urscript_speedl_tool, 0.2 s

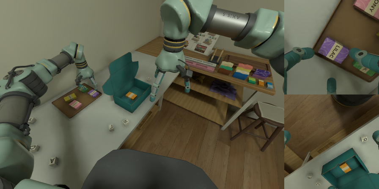R 90 290 334, 0 100 0, -98 0 20, 142, tips 0 -82 147, 71 41 147, -71 41 147. L -336 489 568, 0 100 0, -89 0 -46, 67, tips 0 42 146, 36 -21 147, -36 -21 147. Base. Camera 1372, 0 70 71, 100 0 0

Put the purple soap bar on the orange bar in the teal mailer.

speedl(in_tool([0.002, -0.001, -0.001, 0.00, 0.00, 0.00]), a=5) # right
rq_move(0) # right
set_thumb([0.000, 0.000, 0.000]) # right
set_index([0.000, 0.000, 0.000]) # right
set_middle([0.000, 0.000, 0.000]) # right
speedl(in_tool([0.008, -0.001, 0.140, 0.00, 0.01, 0.04]), a=5) # left
rq_move(134) # left
set_thumb([0.000, 0.000, 0.000]) # left
set_index([0.000, 0.000, 0.000]) # left
set_middle([0.000, 0.000, 0.000]) # left
set_base([0.000, 0.000, 0.00])
